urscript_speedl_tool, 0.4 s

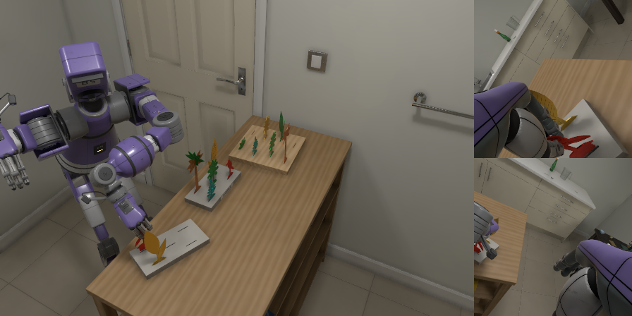R -614 686 832, 0 100 0, 63 0 -78, 96, tips 15 -12 123, 21 106 124, 4 106 125, -13 107 122. L -307 938 827, 24 96 15, -61 3 79, 0, tips 15 -38 124, 21 -53 126, 4 -53 125, -13 -47 122. Base. Camera 1042, 0 61 79, 100 0 0

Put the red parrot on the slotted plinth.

speedl(in_tool([0.000, 0.000, 0.000, 0.00, 0.00, 0.00]), a=5) # right
rq_move(0) # right
set_thumb([0.000, 0.000, 0.000]) # right
set_index([0.000, 0.000, 0.000]) # right
set_middle([0.000, 0.000, 0.000]) # right
set_ring([0.000, 0.000, 0.000]) # right
speedl(in_tool([0.003, -0.001, 0.013, 0.00, 0.00, 0.00]), a=5) # left
rq_move(255) # left
set_thumb([0.000, 0.000, 0.000]) # left
set_index([0.000, 0.000, 0.000]) # left
set_middle([0.000, 0.000, 0.000]) # left
set_ring([0.000, 0.000, 0.000]) # left
set_base([0.000, 0.000, 0.000])
